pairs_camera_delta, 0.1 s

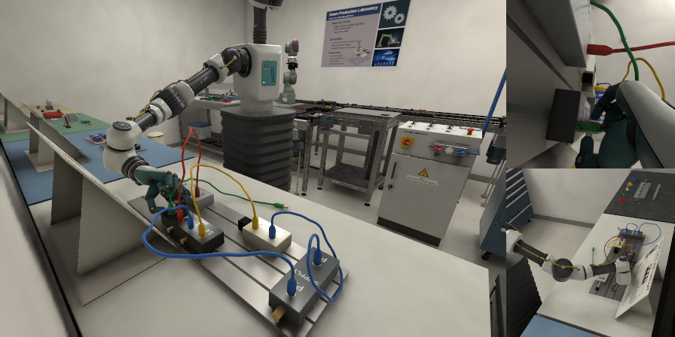R -209 108 592, 33 81 -48, 94 -25 23, 13, tips 17 27 107, 18 67 108, 6 44 72, -10 40 65, -21 39 56. Base. Camera 385, 0 -92 -38

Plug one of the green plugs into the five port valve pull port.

position x=+0 y=+0 z=+0 rotation rx=+0.0 ry=+0.0 rz=+0.0 grip=-1 thumb thumb_x=+0 thumb_y=-1 thumb_z=+0 index index_x=-1 index_y=-1 index_z=+0 middle middle_x=-1 middle_y=+0 middle_z=+2 ring ring_x=+0 ring_y=+0 ring_z=+3 little little_x=+0 little_y=+0 little_z=+2 | base forward=+0 left=+0 turn_left=+0.0
